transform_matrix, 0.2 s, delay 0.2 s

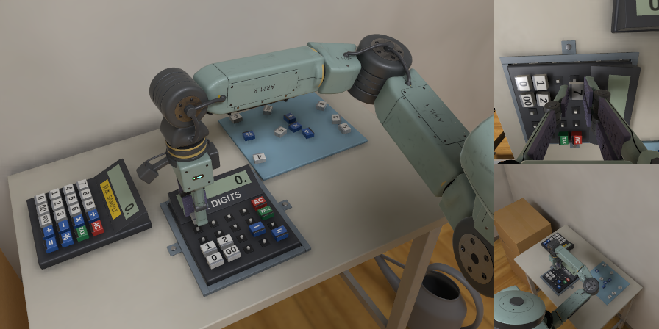R 564 346 885, 0 0 -100, 100 2 0, 20. Base. Camera -9 459 1510, 70 -26 -67, -38 -92 -4
matrix: -0.020 1.000 0.004 0.564 1.000 0.020 -0.003 0.346 -0.003 0.003 -1.000 0.885; gripper: 0.020
base: 0.000 0.000 0.000

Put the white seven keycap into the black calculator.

matrix: -0.063 0.998 0.005 0.559 0.998 0.063 -0.003 0.354 -0.003 0.004 -1.000 0.870; gripper: 0.014
